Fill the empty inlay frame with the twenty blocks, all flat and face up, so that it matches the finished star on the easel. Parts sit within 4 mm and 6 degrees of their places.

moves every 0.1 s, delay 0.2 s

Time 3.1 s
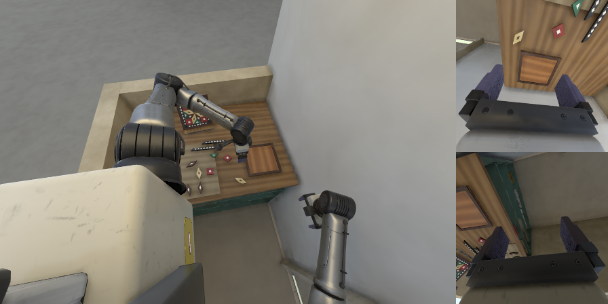C562 R584667268500600500516500401094e551625193 L515664337500600500484500599094e443602372

hold
R500495497 L501501494
R500488491 L502502486
R500479484 L504504474
R500471478 L506506465
R500463474e512492475 L506507460
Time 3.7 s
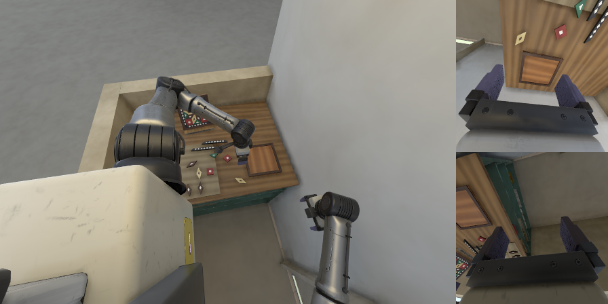C562 R583662265500600500516500401094e553625189 L516665331500600500484500599094e445608370

R501459471e519480469 L506507462
R500456469e525468464 L505505470
R500455468e526460462 L504504478
R500455468e525454462 L502503487
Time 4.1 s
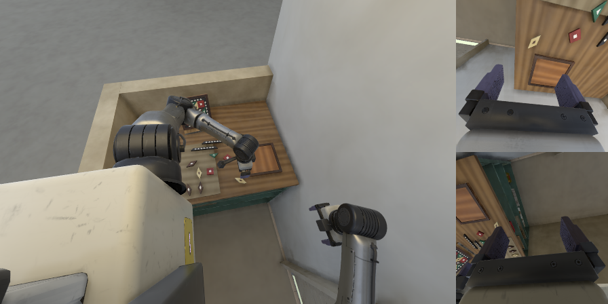C562 R583645253501600500516500401094e560617176 L518667316500600500484500599094e451623362

R500456469e521450463
R500455469e517447464
R500455469e513443465
R499460471e508447469
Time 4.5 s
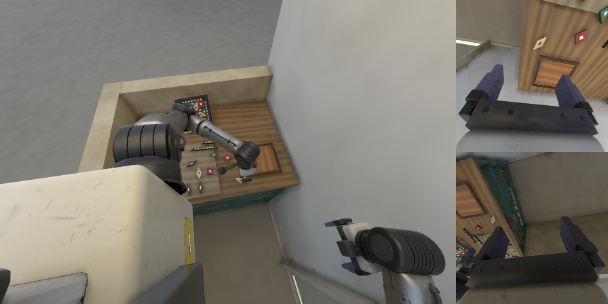C562 R583623238501600500516500401094e569596160 L519668313500600500484500599094e452626360

R500466475e502464474
R500474482e500475483
R500481487e500476488
R500489492e500482493
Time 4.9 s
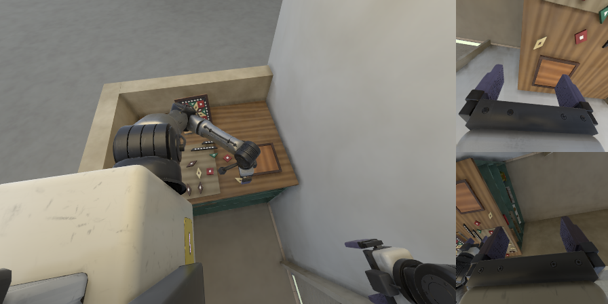C562 R583610228500600500516500401094e571579149 L519669313500600500484500599094e452626360

hold
R500499500
hold
hold
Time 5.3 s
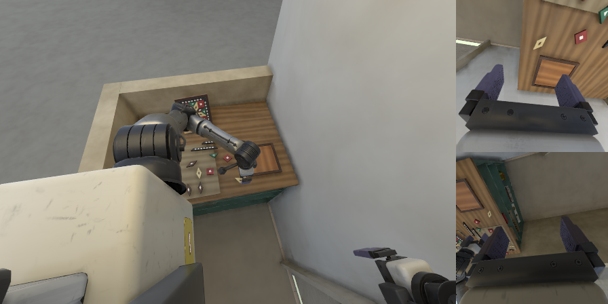C562 R583608227500600500516500401094e571575147 L519668313500600500484500599094e452626360

B500500499
B500502495
B500503490
B500505484
B500507480
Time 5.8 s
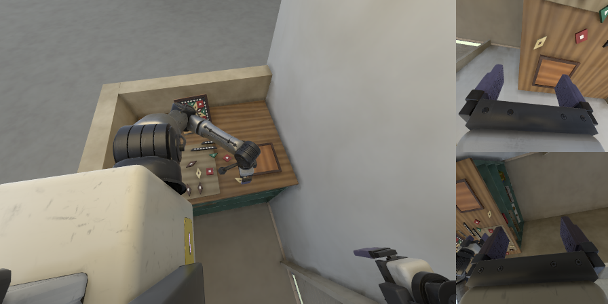C562 R583608226500600500515500401094e570575146 L519668313500600500485500599094e453626360

B499509475
B499510470
B499512465
B499515460
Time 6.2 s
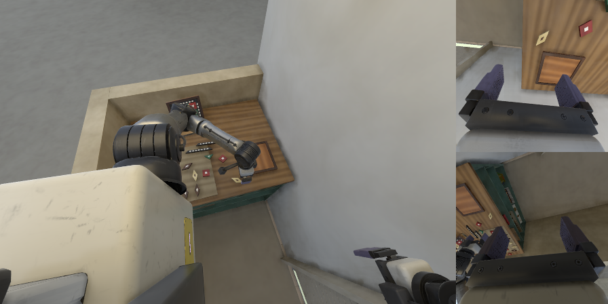C562 R582608224500600500512500401094e568575145 L521668312500600500488500599094e455626361

B498518455
R500500501 B496520451
B495523447
B494526444
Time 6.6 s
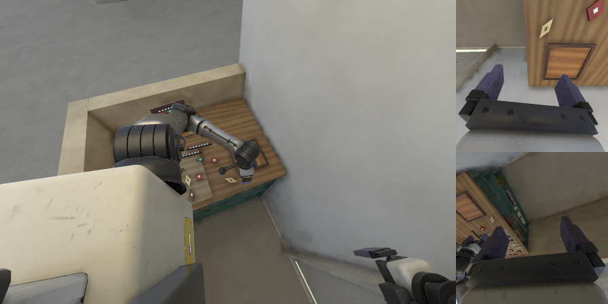C562 R580608224500600500512500401094e564575145 L519668312500600500488500599094e454626362

B492528440
B490531436
B487534432
L500499501 B484536429
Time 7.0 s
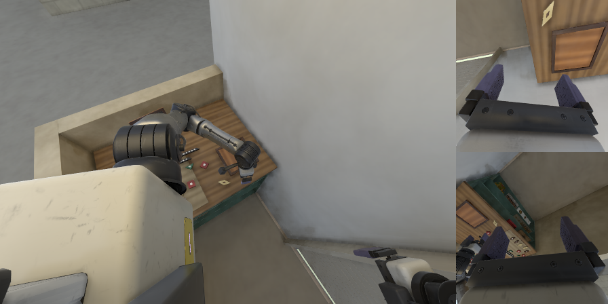C563 R580613221500600500511500401094e564580142 L520673310500600500489500599094e456631361

B481538426
B477539424
B473541422
B469542419
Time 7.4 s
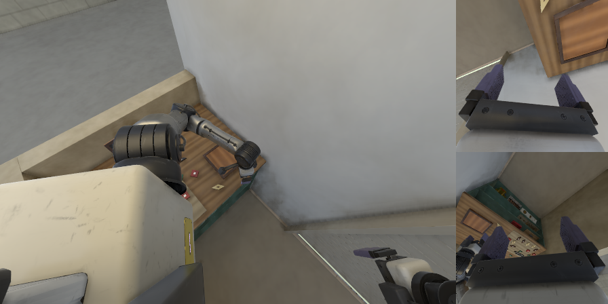C562 R575608222500600500508500400094e561575145 L518668313500600500492500600094e453626363

B465542417
B461541416
B457539415
B453538414
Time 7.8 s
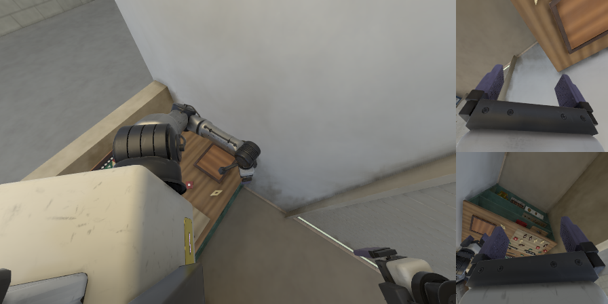C562 R574609224500600500506500400094e559576147 L518669316500600500494500600094e454627367

B450535414
B448532413
B446529412
B444525413
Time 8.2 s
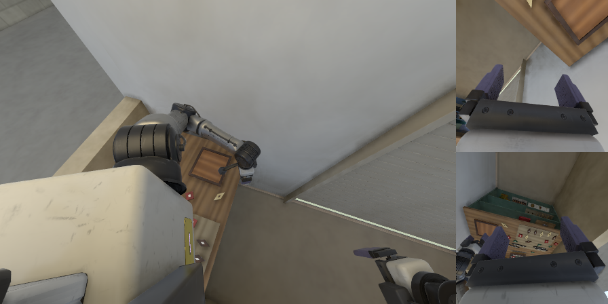C562 R576614219500600500510500400094e559580140 L517674308500600500490500600094e454632359

B443521414
B443517415
B444512416
B446508418
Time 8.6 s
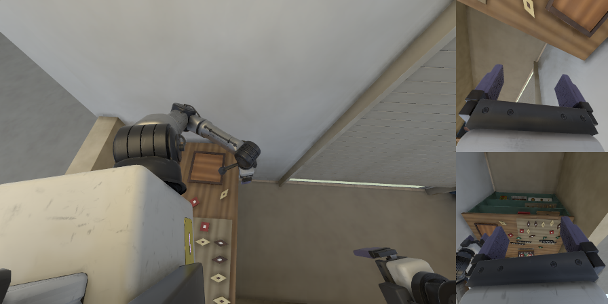C562 R572608220500600500507500400094e558574145 L516668312500600500494500600094e452626365

B448505419
B451502422
B453499424
B456496426
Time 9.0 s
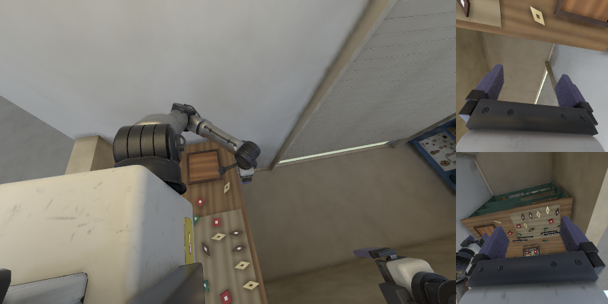C562 R580610219500600500511500401094e564577140 L520670308500600500489500599094e455628358

B460494428
B464492432
B467491436
B470491439
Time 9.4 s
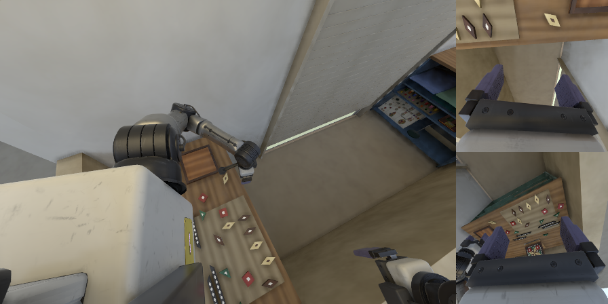C561 R575607214500600500507500400094e559574139 L519667306500600500493500600094e455626359

B474491443
B478491447
B481491451
B484491455
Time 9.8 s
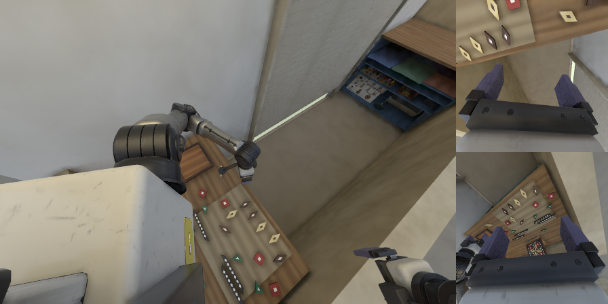C562 R580612224500600500513500401094e566578145 L518672312500600500487500599094e453630361

B486492459
B488493464
B491494470
B493495474
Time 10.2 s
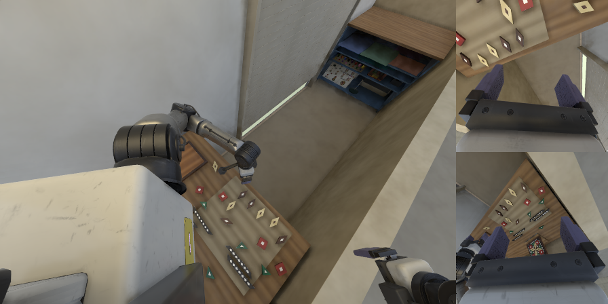C562 R581606226500600500514500401094e568573146 L519666313500600500486500599094e453624361

B494496479
B495497484
B497497489
B499498494
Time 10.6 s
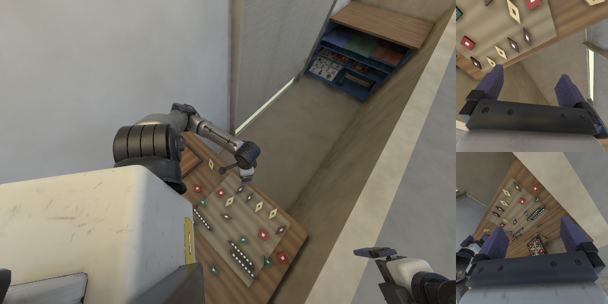C562 R584608220500600500515500401094e572574141 L521668307500600500485500599094e454626355

hold
hold
hold
R500504500e500504500 L500504499e500504500
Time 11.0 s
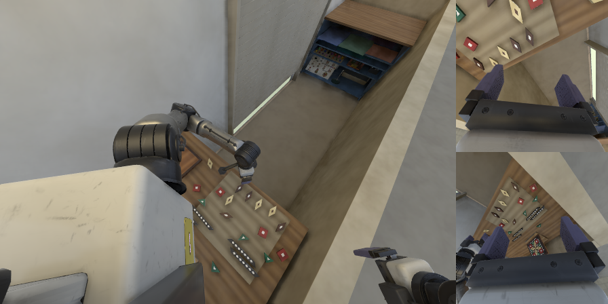C563 R582612227500600500516500401094e570579147 L517672312500600500484500599094e450630359

R500511500e500512500 L500512500e500512500
R500519500e500519500 L500519500e500519500
R500525500e500523499 L500524500e499522499
R500526500e500523499 L500525500e499522499
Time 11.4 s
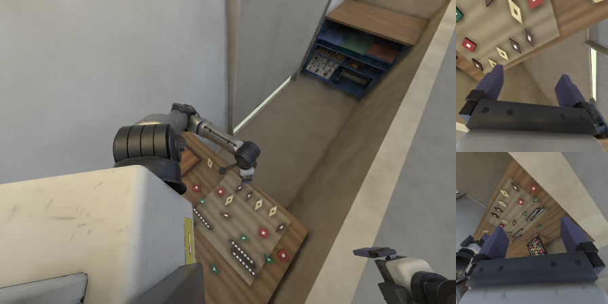C563 R583612227500600500515500401094e571577148 L519672313500600500485500599094e453628361

R500524500e500523499 L499524500e499521500
R500522500e500522500 L500522500e500521500
R500520500e500521500 L500520500e500521500
R500520500e500521500 L500520500e500521500
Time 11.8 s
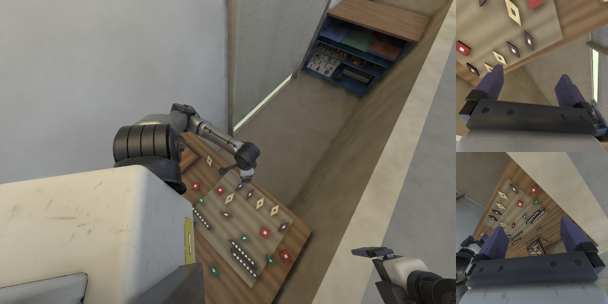C562 R583613227500600500516500401094e570578147 L518673313500600500484500599094e451629359

R500520500e500521500 L500520500e500521500
R500518500e500519500 L500518500e501520501
R500511500e500513500 L500511500e502516502
hold
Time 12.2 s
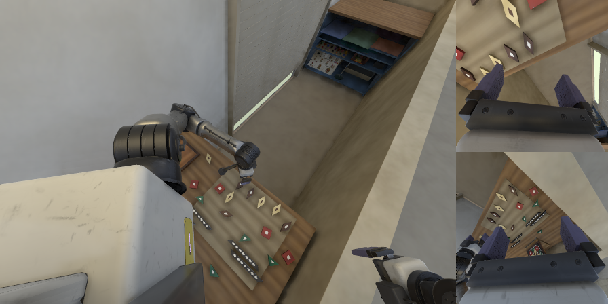C562 R581613227500600500516500401094e569579147 L517673313500600500484500599094e450630359

hold
hold
hold
hold
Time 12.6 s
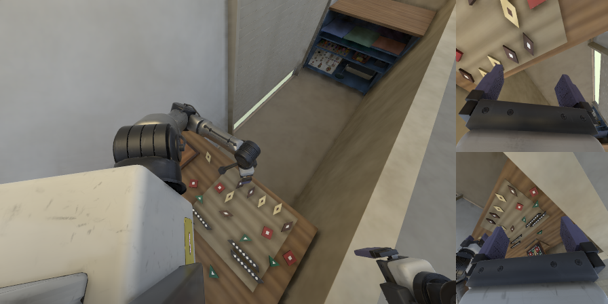C562 R582609227500600500516500401094e570576147 L517669313500600500484500599094e451627360

L500503493500502500460
L501506485500504500460
L501509475500507500460
L501512468500510500460
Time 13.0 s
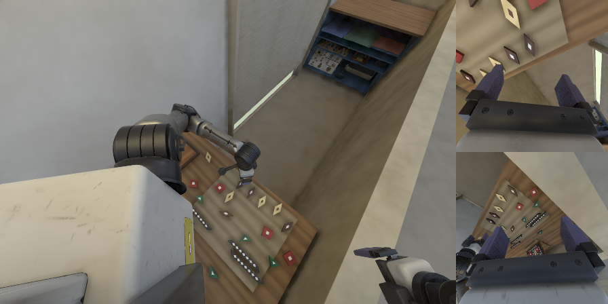C562 R582609227500600500516500401094e570576147 L517671310500600500487500599090e452630358

L501515460500512500460
L501517455500513500460
L501517453500514500460
L501517454500514500500
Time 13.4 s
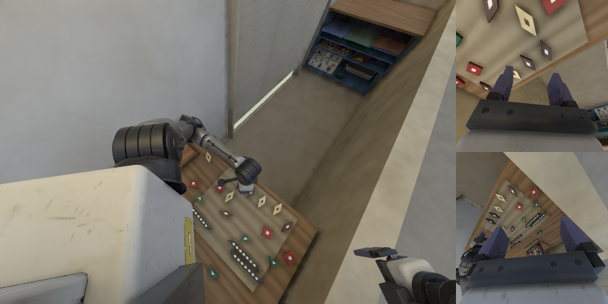C562 R582609227500600500516500401094e570576147 L518678291500600500507500600049e458640348

L501517454500514500500
L501517453499514500500
L501517453499514500500
L501517454500514500500
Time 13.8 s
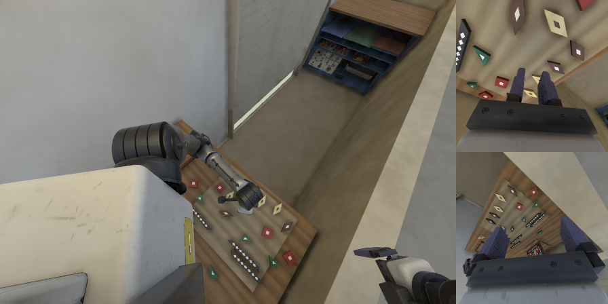C562 R582609227500600500516500401094e570576147 L518684273500600500525500597023e466650334

L500517454500514500500
L501517453500514500500
L501517454499514500500
L501517454499514500500
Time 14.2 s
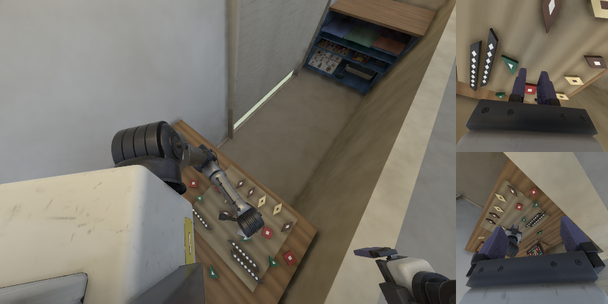C562 R582609227500600500516500401094e570576147 L519693250500600501547500588023e473656320

L500515459500513500500
L501513464500511500500
L501510472499508500500
L500507479499506500500
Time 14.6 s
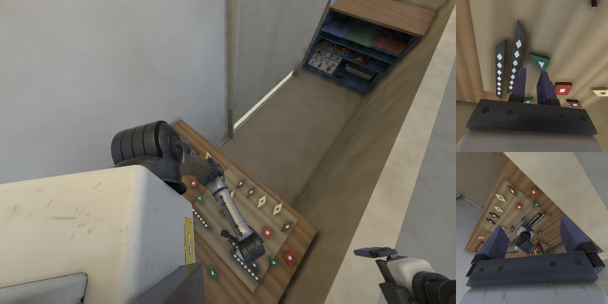C562 R582609227500600500516500401094e570576147 L519699233500600500562500578023e480659306

L500505487500504500500
L500503492500503500500
L500501496
hold
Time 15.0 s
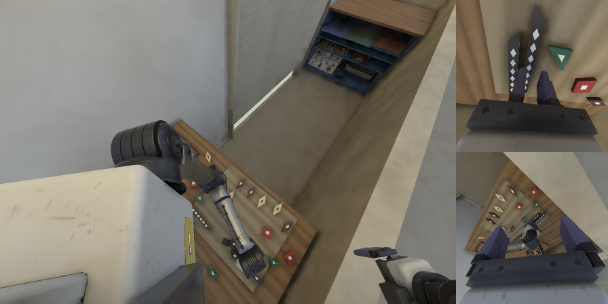C562 R582609227500600500516500401094e570576147 L519701228500600500567500575023e482659301

L500500500
hold
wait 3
L498508500
L496515501
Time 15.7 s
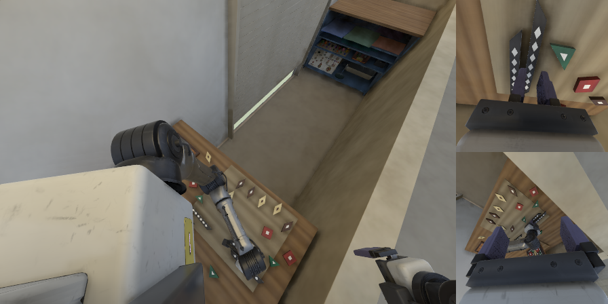C562 R582609227500600500516500401094e570576147 L519701228500600500567500574023e482659300

L496515501
L499511500
L500508500
L500506500
